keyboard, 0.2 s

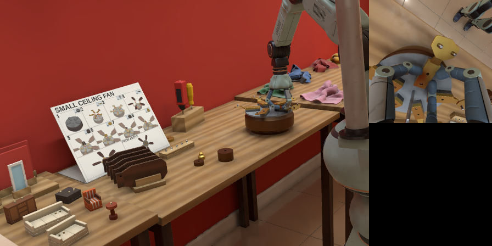R 355 518 1786, 0 100 -8, -67 -6 -74, 25, tips 0 -26 132, 13 12 130, -13 12 129. Base. Camera 617, -3 29 96, 99 11 0

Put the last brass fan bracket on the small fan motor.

> x14 thumb 0 -3 2 index 2 3 2 middle -2 3 2
